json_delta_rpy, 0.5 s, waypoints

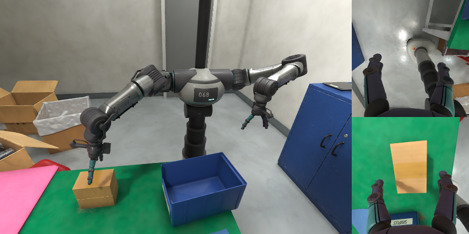R 397 -431 919, 5 -21 -98, -100 -1 -5, 83, tips 0 -50 96, 8 49 97, -8 49 97. L 270 170 951, 0 0 -100, 0 -100 0, 83, tips 0 50 96, 8 -49 97, -8 -49 97. Camera 808 -233 1322, -86 12 -49, 13 99 1

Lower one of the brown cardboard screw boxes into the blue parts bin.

{"right": {"position": {"x": 2.6, "y": -8.6, "z": -50.7}, "grip": 0.92, "thumb": {"thumb_x": 0.0, "thumb_y": 5.3, "thumb_z": 1.6}, "index": {"index_x": 0.0, "index_y": -3.9, "index_z": 0.6}, "middle": {"middle_x": 0.0, "middle_y": -3.8, "middle_z": 0.6}}, "left": {"position": {"x": 0.5, "y": -0.3, "z": -0.4}}}
